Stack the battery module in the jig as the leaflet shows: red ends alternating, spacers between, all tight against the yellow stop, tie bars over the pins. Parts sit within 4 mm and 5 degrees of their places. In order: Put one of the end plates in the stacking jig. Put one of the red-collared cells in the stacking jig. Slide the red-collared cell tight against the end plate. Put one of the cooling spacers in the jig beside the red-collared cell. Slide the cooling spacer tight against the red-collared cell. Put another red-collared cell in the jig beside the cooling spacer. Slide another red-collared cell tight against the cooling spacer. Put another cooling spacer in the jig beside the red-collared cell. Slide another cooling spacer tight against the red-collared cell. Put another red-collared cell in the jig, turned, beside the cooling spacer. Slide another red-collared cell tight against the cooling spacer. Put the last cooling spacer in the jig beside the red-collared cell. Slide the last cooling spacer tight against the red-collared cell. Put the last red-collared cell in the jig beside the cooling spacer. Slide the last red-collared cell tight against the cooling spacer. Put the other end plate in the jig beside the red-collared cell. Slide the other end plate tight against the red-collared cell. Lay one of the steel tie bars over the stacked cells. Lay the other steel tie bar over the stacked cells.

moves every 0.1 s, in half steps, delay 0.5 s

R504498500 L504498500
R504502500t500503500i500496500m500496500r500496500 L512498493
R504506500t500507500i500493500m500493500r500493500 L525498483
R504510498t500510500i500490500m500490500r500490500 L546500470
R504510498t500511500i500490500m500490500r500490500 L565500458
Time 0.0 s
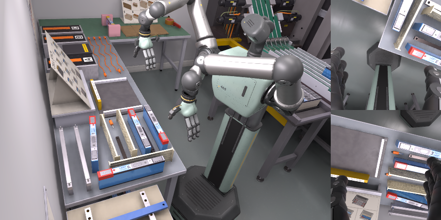C538 R488667567499600500565501424126t500425645i523574647m500574647r477574647e547586615 L539681454500600499436501577126t500576645i523426647m500426647r477426647e612591432

R504510498t500509499i500490499m500490499r500490499 L580498447
R504510498t500507499i500490499m500490499r500490499 L585498443
R504512500t500506500i500489500m500489500r500489500 L588498442
R504512500t500506500i500489500m500489500r500489500 L588500442e584502467
R503512501t500507500i500489500m500489500r500489500 L587500442e584504474
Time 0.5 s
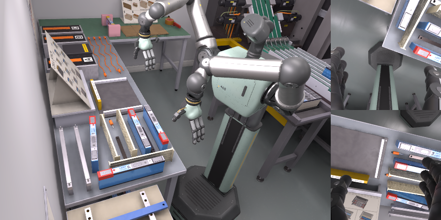C538 R488669567500600500565501424111t500434646i523563647m500563647r477563647e546587616 L548681448500600499436501576126t500576645i523426647m500426647r477426647e620590426

R503512501t500509500i500488500m500488500r500488500 L587500442e584510474
R503510501t500509500i500488500m500488500r500488500 L583500444e581514477
R504510498t500510500i500488500m500488500r500488500 L579500446e577516483
R504512498t500510500i500488500m500488500r500488500 L566498455e562514487
R503512501t500510500i500488500m500488500r500488500 L548498469e543510493
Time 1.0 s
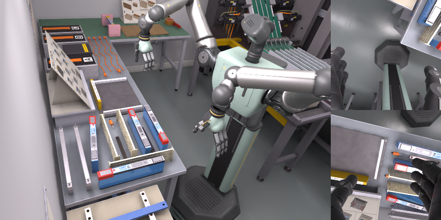C538 R488672567500600500565501424085t500444645i523547647m500547647r477547647e544589617 L570681432499600499436500576126t500576645i523426647m500426647r477426647e643591415

R501508502t500510500i500494500m500494500r500494500 L525498483
Rt500510500i500495500m500495500r500495500 L511500495
Rt500511499i500496500m500496500r500496500
R503498501t500512499i500497500m500497500r500497500
Rt500502500i500499500m500499500r500499500
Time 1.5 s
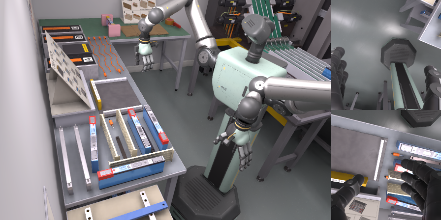C538 R488676567500600501565501424055t500456645i523529647m500529647r477529647e543591618 L589681418499600500435500576126t500576645i523426647m500426647r477426647e663595410

Rt500510498i500494499m500494499r500494499
R504498500t500501500i500499500m500499500r500499500
R505496502t500505500 L504498500
R505496502t500507499i500498500m500498500r500498500
Rt500517495i500492498m500492498r500492498 L504498500
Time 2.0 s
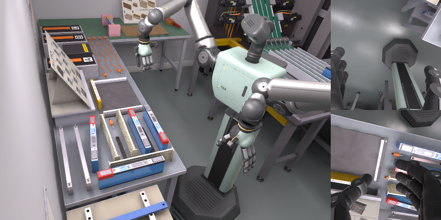C538 R488677567500600501565501424036t500470645i523524647m500524647r477524647e543591618 L590681418500600499435501576126t500576645i523426647m500426647r477426647e664595410

Rt500501500i500502500m500502500r500502500
hold
hold
R503492501e497492499 L503492501e497494499
R503480501t500498501e499480498 L503480501e497482499
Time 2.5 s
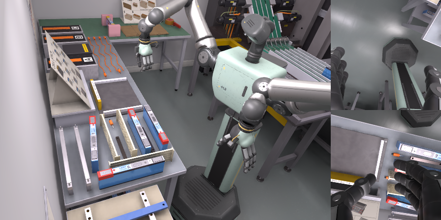C538 R489676567500600501565501424023t500478643i523519646m500519646r477519646e543591618 L590681418500600499435501576126t500576645i523426647m500426647r477426647e664595410

R503466501e497468499 L503468501e498468501
R504456500e498460496 L503456501e498460501
R504446500e502454495 L503446501e499454503
R503448501e500454496 L504450500e499456503
R502454499e498456496 L504456500e498458501
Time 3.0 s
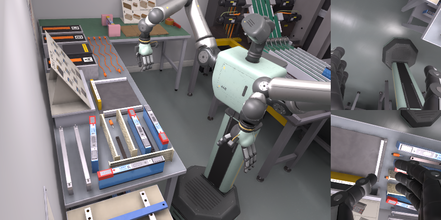C538 R489674567500600501565501424030t500476644i523523646m500523646r477523646e543589618 L590679418500600499435501576126t500576645i523426647m500426647r477426647e664593410

R503460501e497460497 L503460501e497460499
R503462501e496460500 L500462500e497460499
R503458501e497458499 L503458501e497458499
R504456500e499458498 L503456501e497458499
R504456500e497458499 L503456501e498460501
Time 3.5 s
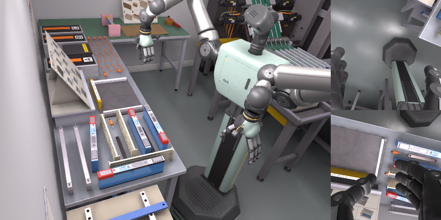C538 R489661567499600500565501424031t500475645i523523646m500523646r477523646e544577618 L590666418500600499435501576126t500576645i523426647m500426647r477426647e664582411

R504460500e497460499 L504460500e497460499
R503460501e497460497 L504462500e497460499
R503458501e497458497 L503458501e497458499
R503458501e497458497 L503458501e497458499
R503462501e496460500 L503462501e497460499
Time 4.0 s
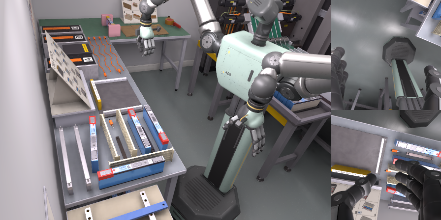C538 R489650567499600501565501424031t500475645i523523646m500523646r477523646e544566618 L590655418500600499435501576126t500576645i523426647m500426647r477426647e664570411

R503470501e492464501 L503472501e496464495
R503482501e494478500 L503484501e496478495
hold
hold
hold
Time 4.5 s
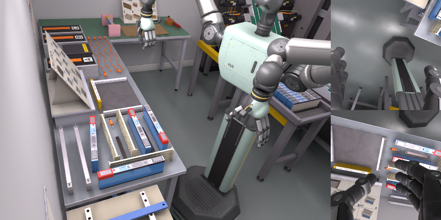C538 R489640567500600501565501424031t500475645i523523646m500523646r477523646e544555618 L590644418500600499435501576126t500576645i523426647m500426647r477426647e664559411

hold
hold
hold
R502500504498506501500
R498506512498514501500
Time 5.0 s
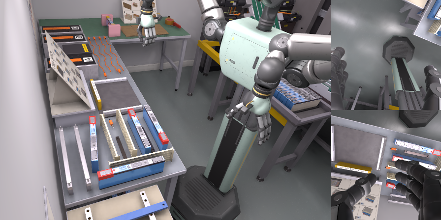C538 R488638567500600501565501424031t500475645i523523646m500523646r477523646e543552618 L590642418500600499435501576126t500576645i523426647m500426647r477426647e664557410

R494512522496524502500
R491518530494534502500 L503498501
R491524536494542500500
R491532541491550499500
R492542542491558499500
R493552540492562497500
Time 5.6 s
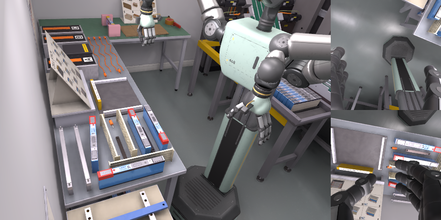C538 R488639569499600499557500418031t500475645i523523646m500523646r477523646e543555621 L590642418500600499435501576126t500576645i523426647m500426647r477426647e664557410

R496562536491566495500e495560539
R497572529491570493500e490572539
R500578522492572490500e483580533
R503584512495574487500e479580528
R507588501496572486500e475580519
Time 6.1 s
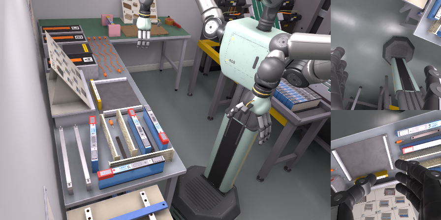C538 R484650580497600492511492401031t500475645i523523646m500523646r477523646e544566631 L590642418500600499435501576126t500576645i523426647m500426647r477426647e664557410

R511588489498568486500e473580513
R511588480500566485500e467578505
R512582471503562486500e460572493
R512576467506558489500e460566486
R511568463507554491500e459558480
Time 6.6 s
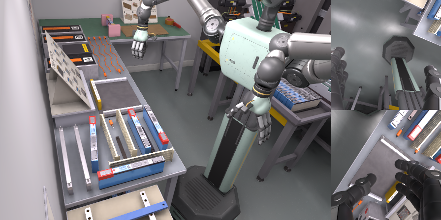C538 R484672585500599485445488417031t500475645i523523646m500523646r477523646e540586640 L590642418500600499435501576126t500576645i523426647m500426647r477426647e664557410

R509560464510548492500e458548476
R508550466511544495500e459540474 Le498504501
R505542470510540498500e463534472
R501532471510536502500
R502528478510530502500
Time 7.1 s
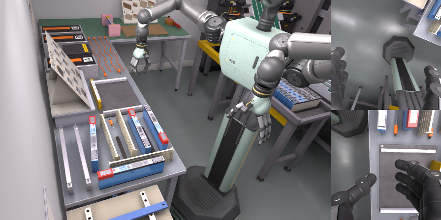C538 R486695577504599487408499460031t500475645i523523646m500523646r477523646e531605638 L590642418500600499435501576126t500576645i523426647m500426647r477426647e664557410

R501520482510526502500
R498514486508522503500
R497510488506516504500
R500506494505510502500e485502485
R501500497503506503500
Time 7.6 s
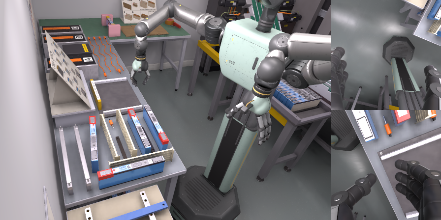C538 R486706570503600495400503495031t500475645i523523646m500523646r477523646e521613631 L590642418500600499435501576126t500576645i523426647m500426647r477426647e664557410

hold
hold
R503498501
hold
hold
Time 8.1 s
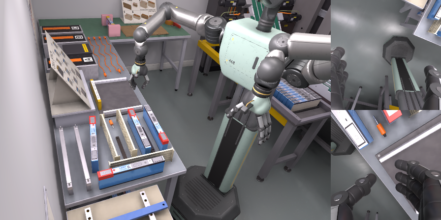C538 R485709567500600500400500509031t500475645i523523646m500523646r477523646e517615627 L590642418500600499435501576126t500576645i523426647m500426647r477426647e664557410

hold
hold
R504500498
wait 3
B501498504
B503494514
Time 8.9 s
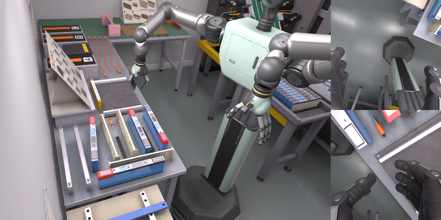C538 R485710567500600500400500509031t500475645i523523646m500523646r477523646e517615627 L590642418500600499435501576126t500576645i523426647m500426647r477426647e664557410

B505487529
B508480543
B511475555
B513471564
B514469570
B515468571
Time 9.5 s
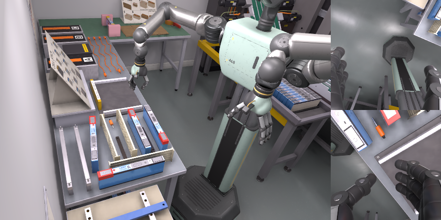C538 R483709563500600500400499506031t500475645i523523646m500523646r477523646e510615623 L592642417500600499433501574126t500576645i523426647m500426647r477426647e667557413

B515468571
B513472564
B511476556
B509481544
B506486531
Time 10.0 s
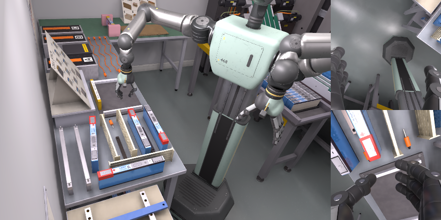C538 R464710535500600500401500483031t500475645i523523646m500523646r477523646e476615598 L603642418500600499418501557126t500576645i523426647m500426647r477426647e678557431

B503493515
hold
hold
hold
hold
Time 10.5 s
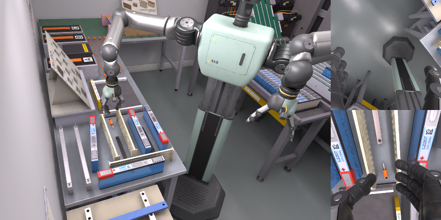C538 R454710506500600500407500463031t500475645i523523646m500523646r477523646e454615573 L614642420500600499408501539126t500576645i523426647m500426647r477426647e685557447

hold
hold
hold
hold
hold
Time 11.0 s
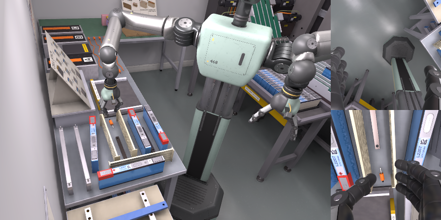C538 R454709504500600500408500462031t500475645i523523646m500523646r477523646e454615572 L616642420500600499407501538126t500576645i523426647m500426647r477426647e685557448

R494500490
R482504473499500503500
R468508455498500505500
R457510438497500508500
R447512425497500508500
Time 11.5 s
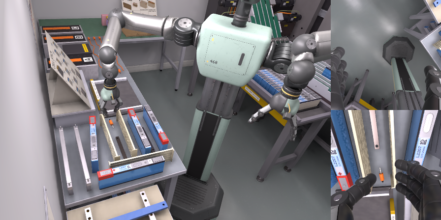C538 R453710504500600500408500462031t500475645i523523646m500523646r477523646e454615572 L615642420500600499407501538126t500576645i523426647m500426647r477426647e685557448

R442512418497500508500
R440512417496500510500
R439514415496498510500
R439514415496498510500
R439512415496500510500e509514412
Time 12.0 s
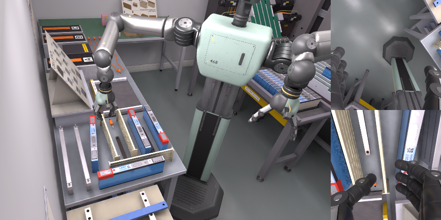C538 R445712493496600499408496462031t500475645i523523646m500523646r477523646e451620560 L615642420500600499407501538126t500576645i523426647m500426647r477426647e685557448

R439512415496500510500
R439512415494500511500
R444518423496500510500
R455524439498500510500
R474528463
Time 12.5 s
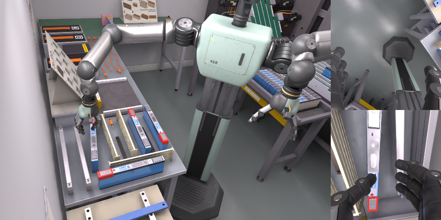C538 R427716470489599496408488462031t500475645i523523646m500523646r477523646e452626538 L615642420500600499407501538126t500576645i523426647m500426647r477426647e685557448

R489526485498500505500
R499516498
R502504504
hold
hold
